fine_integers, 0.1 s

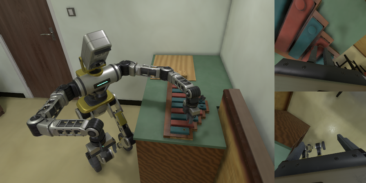R 502 -229 899, 0 0 -100, 0 -100 0, 110. L 578 307 847, 0 0 -100, 93 -36 0, 21. Base. Camera 1030 -365 1652, -66 45 -60, 61 79 -7
50231,-22896,89869,31415,-6,-3,11000,57849,30663,84654,25912,17739,45,2071,0,0,0

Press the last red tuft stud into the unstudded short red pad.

50224,-22900,89874,31415,-6,-3,11000,57848,30663,83454,25911,17727,57,0,-28,0,1
